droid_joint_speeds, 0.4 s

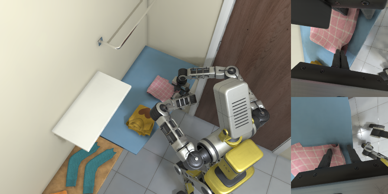R joints 93 16 -106 70 99 -76 -61, 528 -73 14, 0 2 -100, -92 -39 0, 48. L joints 101 5 -119 98 63 -81 35, 486 29 26, 56 25 -79, -72 -32 -62, 2. Torso joints 327. Base. Camera -145 624 1554, 43 -27 -86, -53 -85 0

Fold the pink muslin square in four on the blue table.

[0.01, -0.02, 0.01, -0.03, 0.01, -0.02, 0.01, 0.71, 0.00, 0.00, 0.00, 0.00, 0.00, 0.00, 0.00, 1.00, 0.000, 0.000, 0.000, 0.000]
